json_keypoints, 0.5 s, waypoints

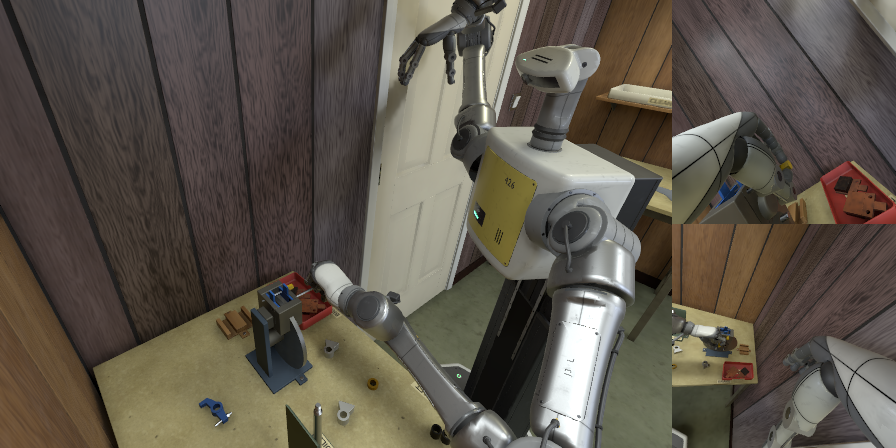R 256 -220 653, 0 0 -100, 100 0 0, 104, tips 9 -10 133, 25 112 135, 7 113 135, -11 113 131. L 547 33 216, 34 -54 -77, -44 63 -64, 2, tips 18 -38 123, 19 -63 123, 7 -49 68, -11 -46 61. Base. Camera 589 696 817, -10 -84 -53, -99 10 3
{"right": {"points": [256.6, -220.3, 773.3, 194.4, -220.2, 653.5, 318.1, -220.2, 653.2], "thumb": [8.8, -10.0, 133.1], "index": [24.9, 112.3, 134.9], "middle": [6.5, 112.7, 135.3], "ring": [-11.4, 113.1, 131.3]}, "left": {"points": [506.0, 97.5, 308.5, 542.4, 39.4, 209.4, 552.0, 25.7, 223.4], "thumb": [17.5, -37.9, 122.7], "index": [18.8, -63.0, 123.1], "middle": [7.3, -48.9, 67.5], "ring": [-10.9, -46.0, 60.6]}, "base": [0.0, 0.0, 0.000]}

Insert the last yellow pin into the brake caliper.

{"right": {"points": [256.6, -220.4, 773.3, 194.5, -220.2, 653.4, 318.2, -220.3, 653.2]}, "left": {"points": [527.9, 113.4, 308.3, 564.8, 54.8, 209.8, 573.6, 42.2, 222.6], "thumb": [17.6, -45.0, 119.5], "index": [19.8, -56.8, 120.3], "middle": [7.3, -49.0, 67.5], "ring": [-10.9, -45.2, 61.1]}, "base": [0.1, 0.0, 0.000]}
